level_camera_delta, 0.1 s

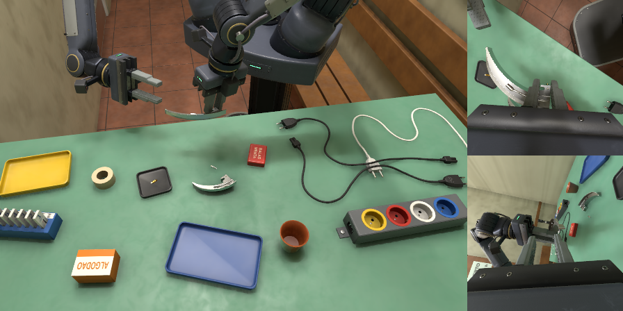R -172 490 592, 88 -1 -48, -12 96 -25, 33. L -37 521 574, -20 98 3, 78 14 61, 19. Camera 1436, 2 77 63, 100 -2 0

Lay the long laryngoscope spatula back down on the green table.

R500500500 L487524502511486495481
